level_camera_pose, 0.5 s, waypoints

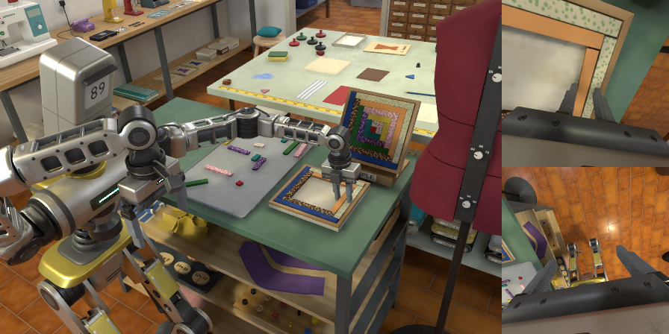R -217 558 654, 0 100 0, -56 0 -83, 110. L 221 891 1113, 10 99 -7, 82 -13 -56, 30. Base. Camera 927, -4 56 83, 100 8 0
R446639414500600500444500417110 L555723528510599493582487444030 B500500500

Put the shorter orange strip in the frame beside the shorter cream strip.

R446640414 L556723528510599493582488444029
